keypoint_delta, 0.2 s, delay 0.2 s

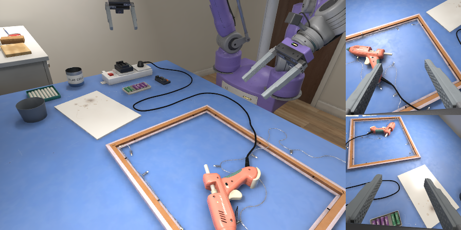R -181 183 881, 24 60 -76, -95 -1 -31, 80. L 232 243 525, -68 72 -16, -30 -7 95, 80. Camera 484, 2 55 83, 100 -4 0

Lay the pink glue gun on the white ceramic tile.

R500500500 L467537426523526496539524502
